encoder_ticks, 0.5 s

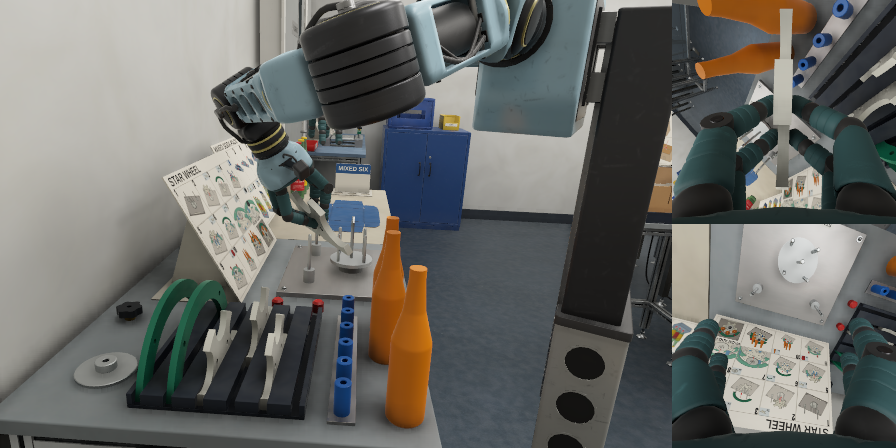R joints 89 24 -86 88 -91 93 110, 494 -61 313, 0 0 -100, -69 72 0, 112, tips 19 -66 131, 19 66 131, -19 66 131, -19 -66 131. L joints 13 75 -28 118 103 -82 -91, 326 247 217, -25 -48 -84, 44 72 -54, 3, tips 19 10 129, 19 -10 130, -19 -10 130, -19 10 130. Torso joints 856. Base. Camera -78 879 426, 47 -83 -29, -86 -50 4
3062,2319,1064,3045,1013,3109,3299,112,19,-66,131,19,66,131,-19,66,131,-19,-66,131,2195,2898,1730,3386,3216,1115,1010,3,19,10,129,19,-10,130,-19,-10,130,-19,10,130,856,0,0,2048

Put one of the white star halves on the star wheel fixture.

3035,2221,1041,3034,986,3073,3104,112,19,-66,131,19,66,131,-19,66,131,-19,-66,131,2127,2889,1782,3325,3410,1221,1045,0,19,-12,116,19,27,104,-19,27,104,-19,-26,104,856,0,0,2048
